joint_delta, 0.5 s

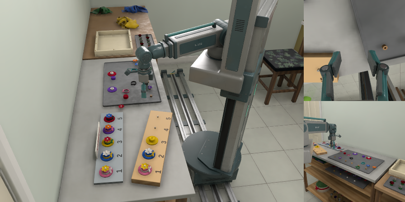R joints -50 85 4 4 1 -85 31, 345 361 96, -1 0 -100, 34 -94 -1, 54. Torso joints 656. Base. Camera -261 1426 944, 38 -71 -59, -89 -46 0

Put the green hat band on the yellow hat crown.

R666499501501494501325500 B500500500
